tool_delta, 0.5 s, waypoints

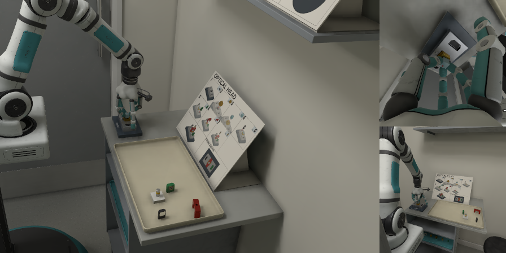R -175 885 1465, -6 100 4, -100 -6 -6, 12, tips 0 -12 145, 89 -29 145, 9 13 146, -7 11 145, -89 -29 145. Base. Camera 1808, 5 53 84, 100 -10 0

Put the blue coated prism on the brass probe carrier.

R499498501494501516488t501504498i500500500m490490492r504500499l499499500 B500500500
